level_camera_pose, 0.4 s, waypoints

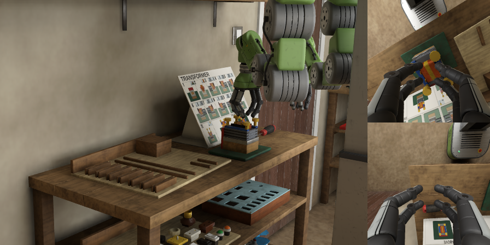R 488 401 2097, 0 100 0, -59 0 -81, 22, tips 18 -19 147, 18 19 147, -18 19 147, -18 -19 146. L 234 384 1848, 0 100 0, -91 0 -41, 23, tips 19 19 147, 18 -20 146, -18 -20 146, -18 20 147. Base. Camera 536, 0 22 97, 100 -2 0
R622600774500600500441500419022t500500500i500500500m500500500r500500500 L559596712500600500409500459023t500500500i500500500m500500500r500500500 B500500500

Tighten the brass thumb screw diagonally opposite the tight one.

R622600774500600500441500419023t500499500r500500501 L557596717500600499476499403023t500501500r500501500
